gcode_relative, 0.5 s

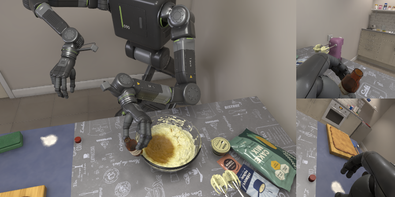R 518 -15 180, 28 15 -95, 90 32 31, 38, tips 15 20 125, 24 74 126, 6 73 125, -10 40 66, -22 39 59. L 573 355 181, 73 30 -62, 12 -94 -31, 32, tips 14 -22 124, 23 -70 125, 7 -69 125, -10 -43 56, -22 -42 51. Camera 888 627 780, -60 -41 -69, -56 83 -1

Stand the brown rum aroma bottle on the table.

T1 G91 G1 X0.2 Y-0.4 Z-0.1 A0.0 B0.0 C0.0 S38.4
T2 G91 G1 X72.4 Y-47.5 Z-16.6 A-12.2 B-10.3 C9.6 S17.0
T2 M100 (thumb) 1.6 -0.5 0.5
